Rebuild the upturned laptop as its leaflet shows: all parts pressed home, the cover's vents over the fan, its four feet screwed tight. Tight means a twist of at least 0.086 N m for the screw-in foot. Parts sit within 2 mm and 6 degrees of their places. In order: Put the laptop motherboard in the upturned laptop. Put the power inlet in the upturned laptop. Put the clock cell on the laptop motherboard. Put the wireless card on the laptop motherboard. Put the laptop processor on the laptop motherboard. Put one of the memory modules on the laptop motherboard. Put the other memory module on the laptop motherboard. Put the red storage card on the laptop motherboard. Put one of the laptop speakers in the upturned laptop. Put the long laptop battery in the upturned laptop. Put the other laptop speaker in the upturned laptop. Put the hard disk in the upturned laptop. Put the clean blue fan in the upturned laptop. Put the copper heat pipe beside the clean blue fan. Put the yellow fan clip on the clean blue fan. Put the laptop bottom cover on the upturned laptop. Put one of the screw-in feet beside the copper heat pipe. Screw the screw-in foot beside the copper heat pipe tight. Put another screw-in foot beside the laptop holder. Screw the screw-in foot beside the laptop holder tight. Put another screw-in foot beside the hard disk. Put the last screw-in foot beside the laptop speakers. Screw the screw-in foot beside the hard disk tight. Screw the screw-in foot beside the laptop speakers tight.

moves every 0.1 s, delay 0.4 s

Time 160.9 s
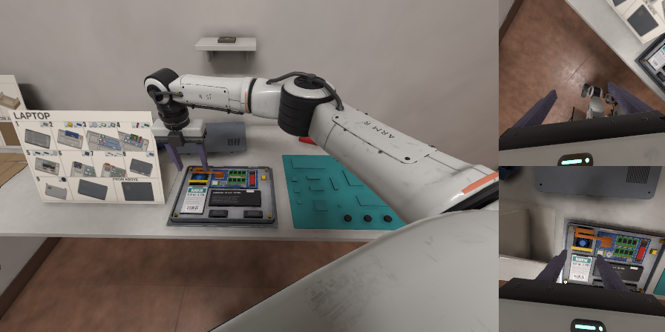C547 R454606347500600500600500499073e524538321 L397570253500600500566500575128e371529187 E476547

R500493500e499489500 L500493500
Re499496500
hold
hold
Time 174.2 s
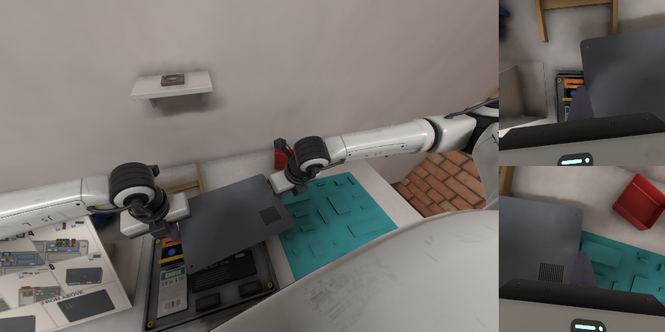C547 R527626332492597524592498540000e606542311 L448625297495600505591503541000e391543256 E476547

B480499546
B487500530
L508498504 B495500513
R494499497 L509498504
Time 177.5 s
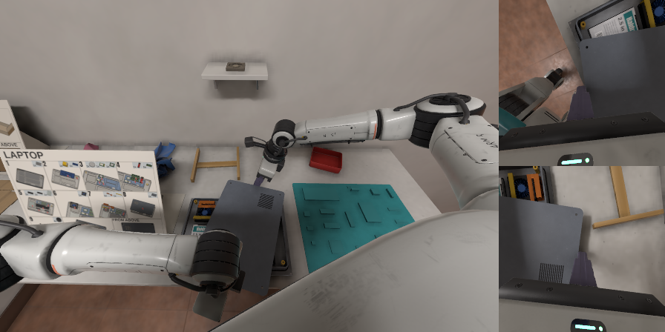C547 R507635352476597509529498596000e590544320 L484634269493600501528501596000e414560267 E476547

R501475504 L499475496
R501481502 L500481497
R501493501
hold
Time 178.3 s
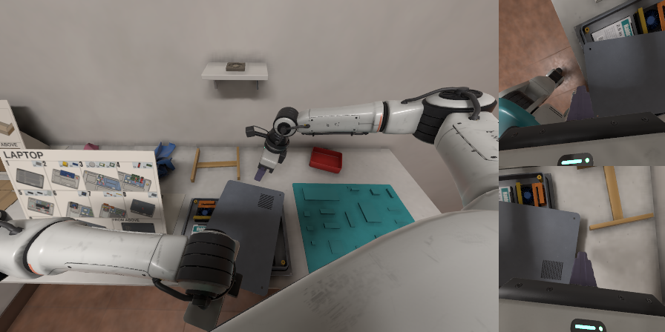C547 R508627353475597507528500596000e591542320 L483626267494600502527500596000e412557267 E476547

R519497453495544494500e507506496 L483497549499543498500
R519500450494545495500e505510497 L481500551498545498500
R519501448493545496500e504507498 L482500551498546499500
R519501448492545497500e503504498 L482500551499545499500
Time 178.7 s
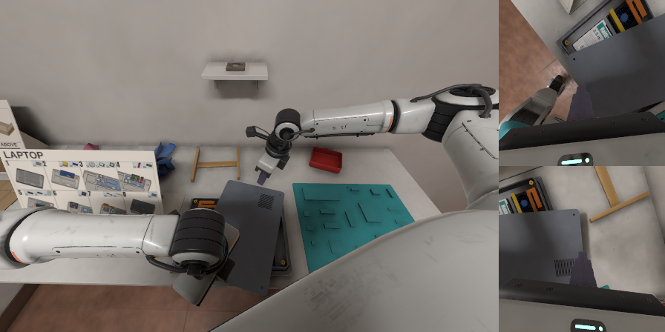C547 R511624345483598512556500583000e594540319 L480624277495600503556500583000e409552267 E476547

R518501448492545498500e504505497 L482500550499545499500
R516503451492540499500e507506495 L483502546499541500500
R513507459494531500500 L486506538500531501500
R509508471496520500500 L490508526500520501500
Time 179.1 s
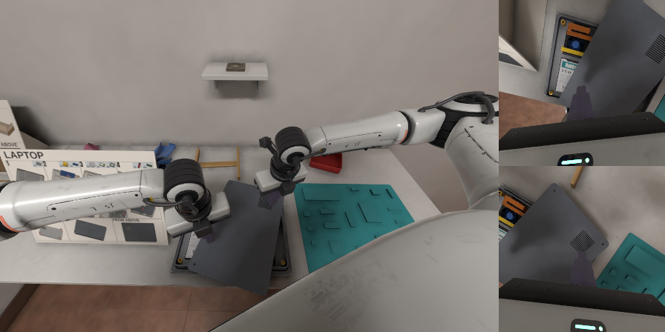C547 R520623323496599510595500530000e596543318 L472624299500600502595500530000e405544266 E476547

R504504486498509500500 L495505512501510500500
L499501503501503500500
hold
hold
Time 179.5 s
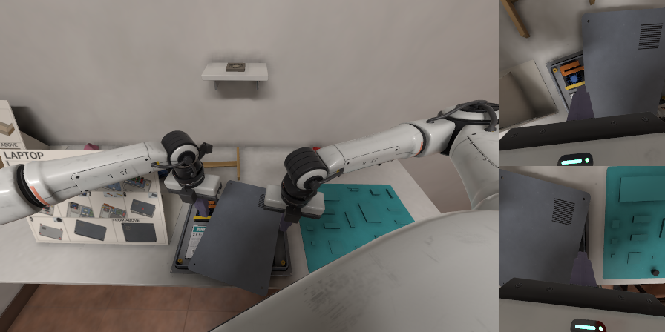C547 R526626303500600502597500477000e599545316 L465626317500600499597500477000e409544269 E476547

hold
hold
hold
hold
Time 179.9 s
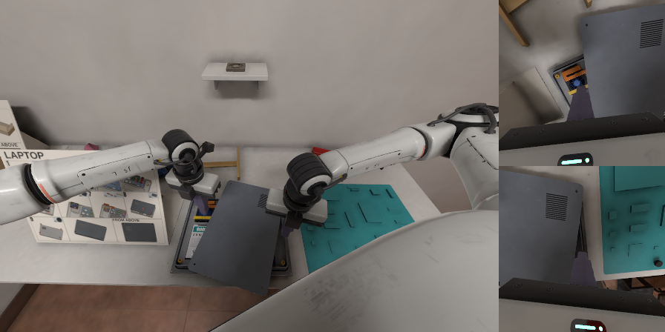C547 R527626301500600501596500473000e600546315 L465626319500600500596500472000e410544269 E476547

R499505500 L500505499
R497511499 L501511499
R497515499 L501515500
R499516500 L502516500
R499512501 L502512499
R498507501 L502507499
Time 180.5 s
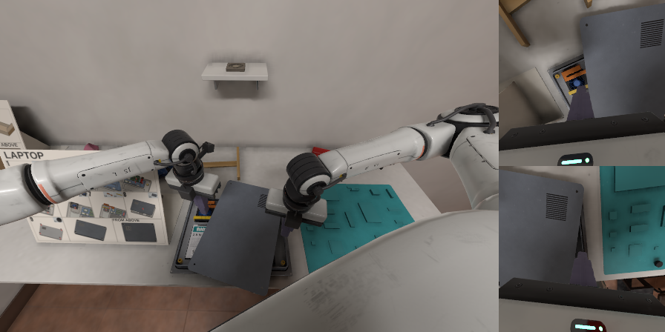C547 R527627301500600500596500473000e599547315 L464627319500600500596500472000e410545269 E476547

R496503501 L503503499
R495501501 L505501499
R494499501 L507500498
R493499502 L507500498
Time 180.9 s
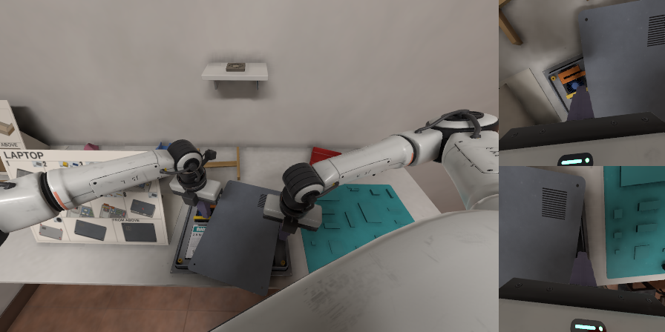C547 R526633301500600500596500473000e598550316 L465633319500600500596500472000e411548269 E476547

L508500498
R493499503500500502500
hold
hold
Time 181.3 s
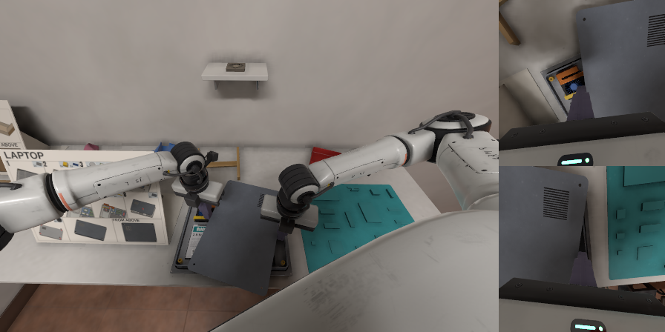C547 R524634302501600500596499473000e596551317 L466634319499600500596501473000e412548270 E476547

R493493503501500503500 L508493497
R494487505501498503500 L508488496499499498500
R495489514501489503500 L506490487500489497500
R495495524501479503500e503489500 L503495477500479497500
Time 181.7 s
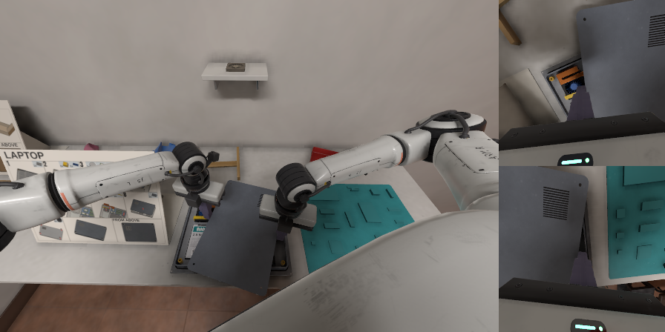C547 R524634302502600499596497472000e595551317 L466634319498600500596502473000e413548270 E476547

R492497530501474503500 L503498473499475497500
R490497531501473503500 L506499473499474497500
R487498529501472503500 L509499473499473497500
R484498528501472504500 L512499474500473496500
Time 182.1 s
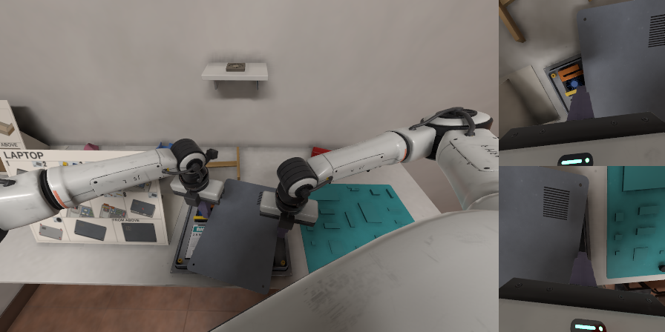C547 R525631303502600499598497479000e596549317 L465631317497600501598503480000e411546269 E476547

R480497527501473504500 L514498476500474496500
R478498525501473504500 L517498477500474497500
R476498522500472504500 L519498480500473497500
R474498520500472503500e481496509 L521498482500473496500
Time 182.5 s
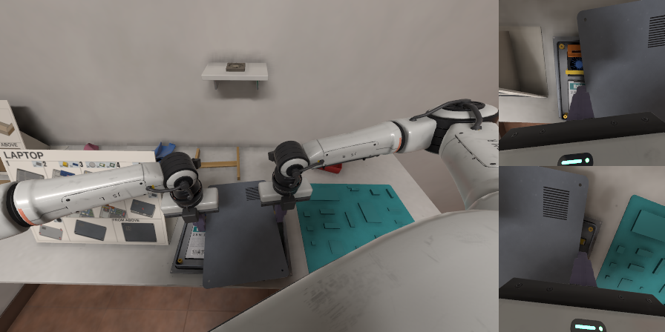C547 R524631316503600499598497518000e595546318 L464631305497600500598503519000e404546265 E476547

R471498516500472503500 L522497484501473496500
R469499513499472503500 L523497486502473497500
R467499508498472503500 L524497487502473497500
R466499502498472503500 L523497487502473497500
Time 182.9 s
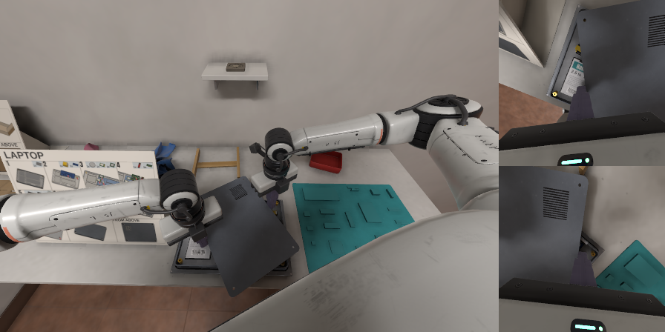C547 R518631328503600500583498556000e589545321 L467631294497600500583503556000e403548264 E476547

R464499498499472503500 L523497489502473497500
R463500495498472503500 L523498491502473497500
R464500493498472503500 L523498496503473498500
R467501492497475502500 L522498501503474498500
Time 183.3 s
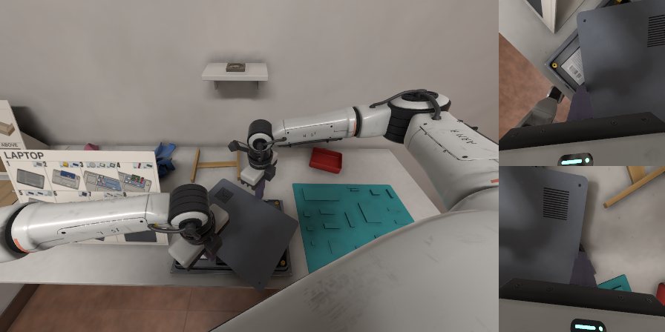C547 R508630337503600501554498584000e578545325 L475631285497600498553503584000e405552265 E476547

R479502491497484502500 L514499505503484498500
R492504491 L505501507503494499500
R498504492 L501501508
hold
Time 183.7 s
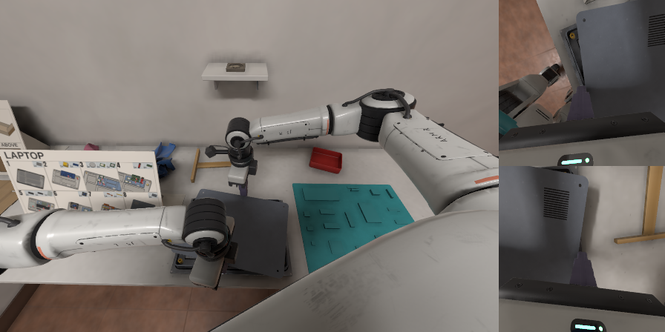C547 R494630338502600502516498599000e565545327 L484631278498600497516503599000e411556267 E476547

hold
hold
hold
hold
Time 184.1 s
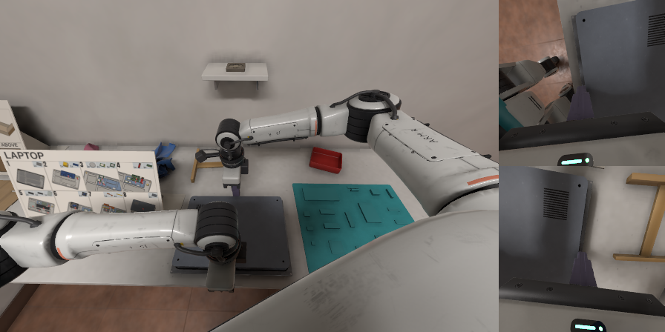C547 R489631338501600502502498600000e561546327 L487632277499600497502503600000e414559268 E476547

hold
R499503492 L500500509
R499505492 L500502509
R499505492 L500503509
R500505492 L500503508
R500505491 L500503508
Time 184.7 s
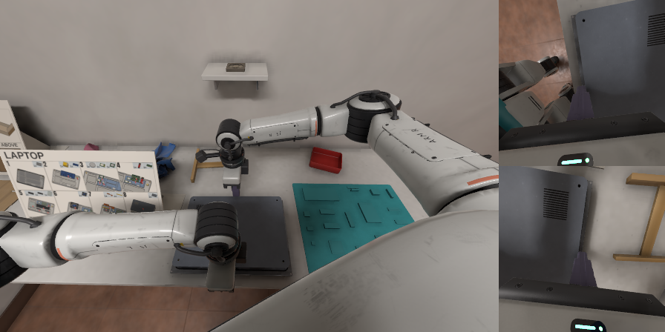C547 R489631338500600502502498600000e561546327 L487632277499600497502503600000e414559268 E476547

R500505491 L500502508
R499505491 L500502508
R499505491 L499503508
hold
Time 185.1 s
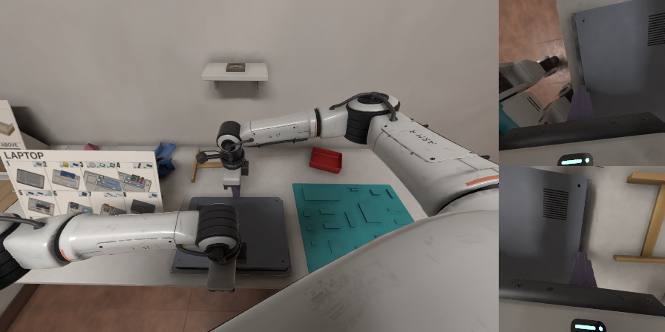C547 R489633339500600502502498600000e561547327 L488634278499600497502503600000e414560267 E476547

R499503491
hold
hold
R499502496 L499503502
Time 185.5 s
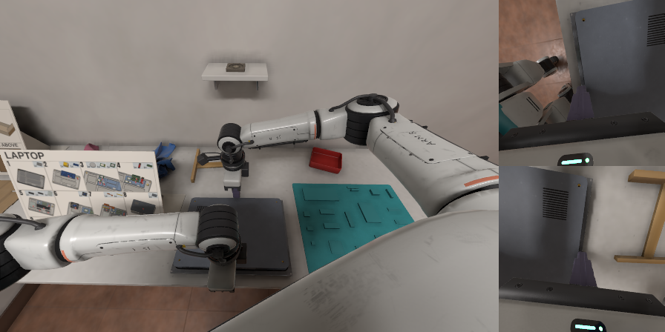C547 R489634339500600503502497600000e561548327 L488634278499600498502502600000e414560268 E476547

R499500501 L499501498
R499494502 L499495497
R503488501 L497488499
R518490492500500500500 L483490507
R535496484e534490498 L466496515
R548499480e548493493 L453499520
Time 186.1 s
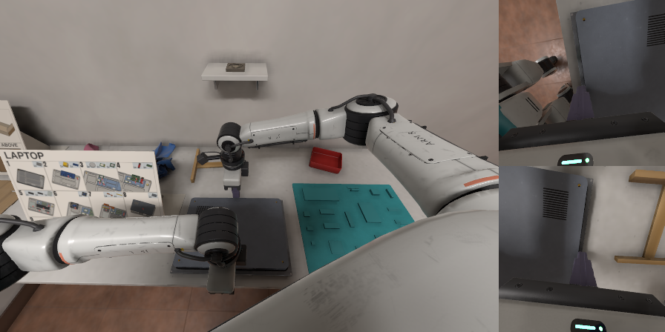C547 R488634339500600500502500600000e560548327 L487634277500600499502501600000e414560267 E476547

R552499477e553496488 L447499522
R548500478e546497486 L452499521
R539501483e536495487 L461501516500500500500
R523505490e519498492 L478505510
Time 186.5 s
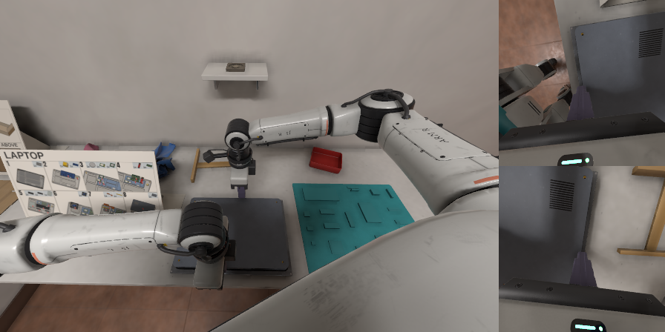C547 R496630336500600500502500600000e568544327 L480631280500600500502500600000e407557264 E476547

R507509497e503504498 L492509503
R500510500 L499509500
R500508500 L500507500
R500505500 L501504500
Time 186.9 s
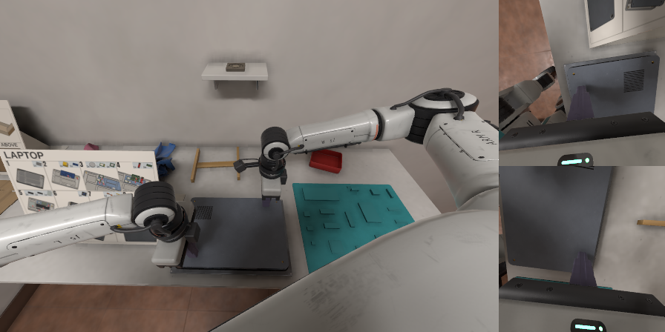C547 R516630327499600501502499600000e589543321 L459630289500600500502500600000e393552254 E476547

hold
hold
R502504502 L503504502
R504503503 L505503503
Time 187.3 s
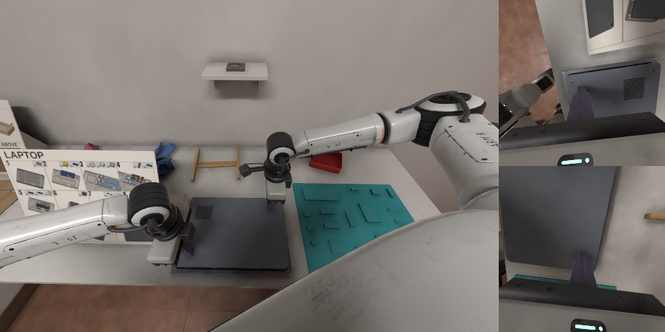C547 R518633326500600500502500600000e590544321 L457633290500600500502500600000e392554254 E476547

R503503502 L504503502
R501501499 L502502499
R501501496 L501502496
R500501495 L501502495
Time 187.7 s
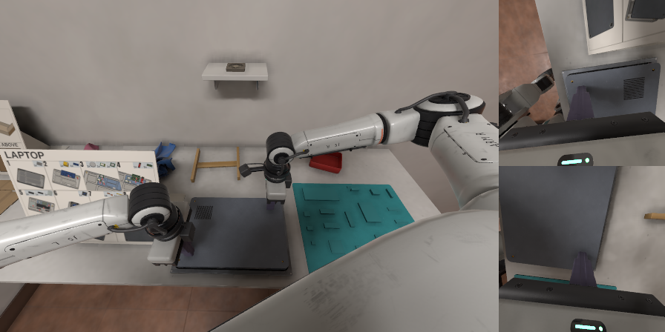C547 R518633327500600500502500600000e590544321 L458633290500600500502500600000e393554254 E476547

R498501497 L499502496
R496501498 L497502497
R494501499 L496502497
R494501500 L495502498
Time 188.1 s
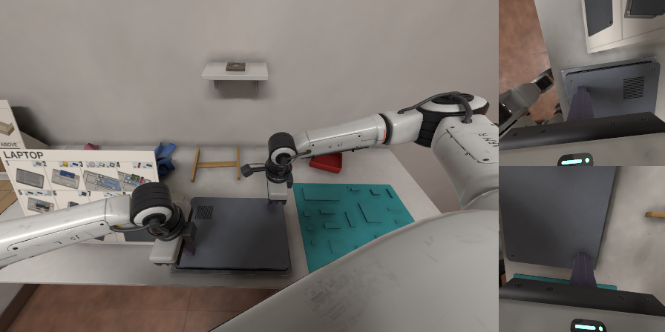C547 R519633326500600500502500600000e591544320 L458633290500600500502500600000e393554254 E476547

R496501502 L496502501
R498501504 L496502503
R498501506 L498502505
R499501506 L499502505
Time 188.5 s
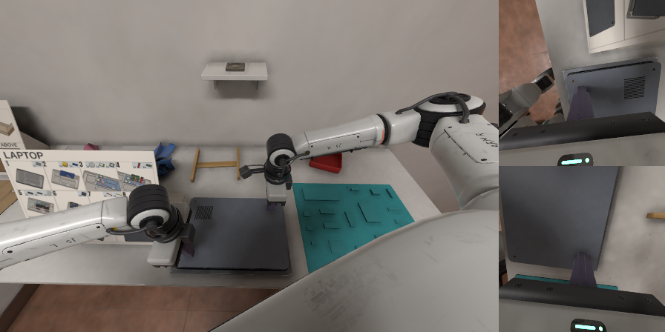C547 R518633325500600500502500600000e590544321 L457633289500600501502499600000e392554253 E476547

R502501504 L501502504
R503502503 L503502503
R503502500 L503503501
R502503498 L502504499
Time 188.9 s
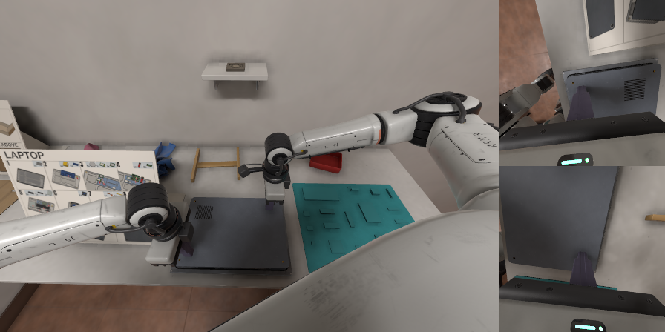C547 R517633326500600500502500600000e589544321 L457633290500600500502500600000e392553253 E476547

R502503497 L502504498
hold
hold
R501498498499500499533 L501498498500500500531
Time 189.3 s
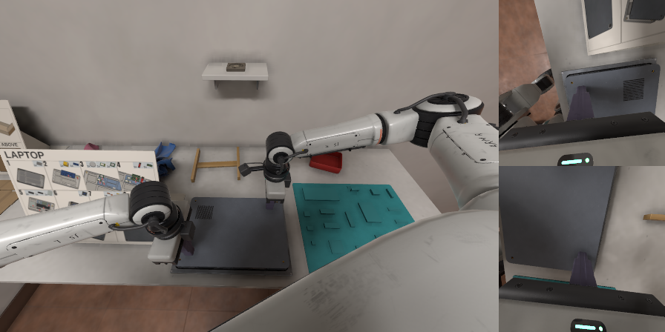C547 R518633327500600500502500600000e590544321 L457633290500600500502500600000e393553254 E476547

R503492498499500500500 L501491498
R507484496500500502500 L499477500500498500500
R514483491500500503500 L496467499500493500500
R524488485500500504500 L490468496500479500500
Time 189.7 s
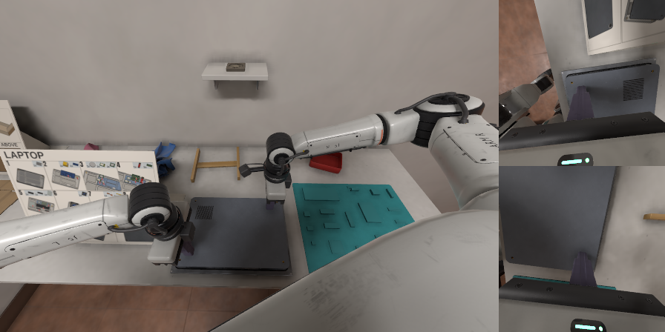C547 R518633327500600501502499600000e590544321 L457633290500600501502499600000e393554254 E476547

R531493481500500506500 L484474494499465500500
R534497479500500507500 L477481491499456500500
R535499479500500507500 L471487490500453500500
R535500478500500507500 L467493488500452500500
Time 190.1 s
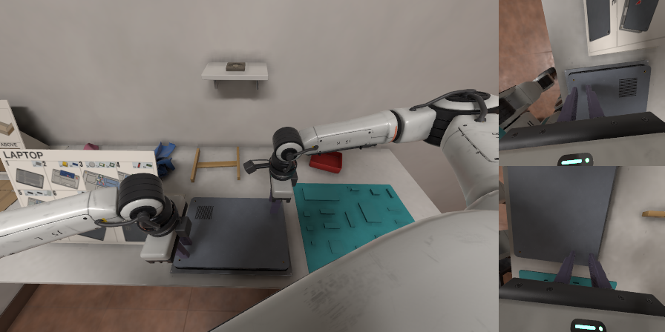C547 R521628324498600500502500600033e596542318 L457624289500600501497499600031e391549253 E476547

R536500478500500506500 L466498487500451500500
R536500478499500506500 L466500488500451500500e483496468
R535500479499500507500 L466501488499451500500
R536500478499500507500e522488432 L466500487499452500500
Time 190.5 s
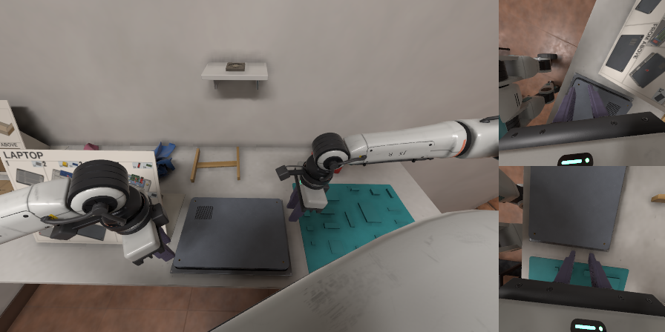C547 R536626315488599501502500600033e616540302 L447615286500600501440500580031e384546245 E476547

R536500478500500507500e514488430 L466500487499452501500
R535500478500500507500e507487432 L466500488500451501500
R536500478500500507500 L465501488500451501500
R535500477500499507500 L465501487500452500500
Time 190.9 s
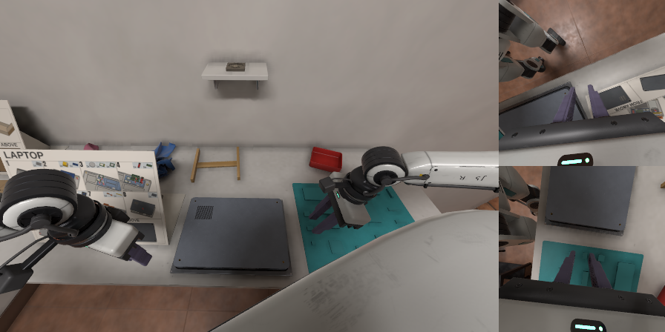C547 R551626306477597501502500600033e631535275 L432615281500600500402500517031e376545230 E476547

R534500476500499506500 L466500487500452500500
R531502475500500506500e488492454 L466500488499451501500
R528505476500500506500e489492466 L466500489499452501500
R520512482500499505500e495491489 L469500489500457500500
